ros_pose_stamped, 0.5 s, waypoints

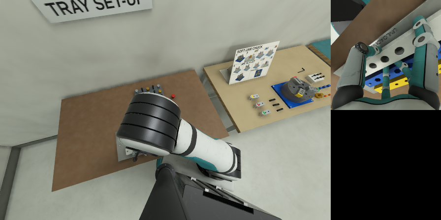R 40 375 34, 0 0 -100, 83 55 0, 43, tips 0 -30 146, 90 -32 144, 17 24 146, -17 24 146, -90 -32 144. Base. Head 18 66. Camera -4 208 875, 39 12 -91, 30 -95 0
pose: {position: {x: 0.0397, y: 0.3748, z: 0.0342}, orientation: {x: 0.472, y: 0.882, z: 0.000, w: 0.001}}
gripper: {position: 0.0427}
thumb: {thumb_x: 0.0000, thumb_y: -0.0296, thumb_z: 0.1460}
index: {index_x: 0.0904, index_y: -0.0323, index_z: 0.1441}
middle: {middle_x: 0.0166, middle_y: 0.0239, middle_z: 0.1459}
ring: {ring_x: -0.0169, ring_y: 0.0240, ring_z: 0.1462}
little: {little_x: -0.0900, little_y: -0.0316, little_z: 0.1442}
base: {forward: 0.0000, left: 0.0000, turn_left: 0.000}
head: {pan: 0.307, tilt: 1.147}

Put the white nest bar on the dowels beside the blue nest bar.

pose: {position: {x: 0.0395, y: 0.3749, z: 0.0282}, orientation: {x: 0.473, y: 0.881, z: 0.000, w: 0.001}}
gripper: {position: 0.0467}
thumb: {thumb_x: 0.0000, thumb_y: -0.0317, thumb_z: 0.1457}
index: {index_x: 0.0907, index_y: -0.0327, index_z: 0.1441}
middle: {middle_x: 0.0178, middle_y: 0.0258, middle_z: 0.1459}
ring: {ring_x: -0.0186, ring_y: 0.0260, ring_z: 0.1464}
little: {little_x: -0.0895, little_y: -0.0306, little_z: 0.1442}
base: {forward: 0.0001, left: 0.0000, turn_left: 0.000}
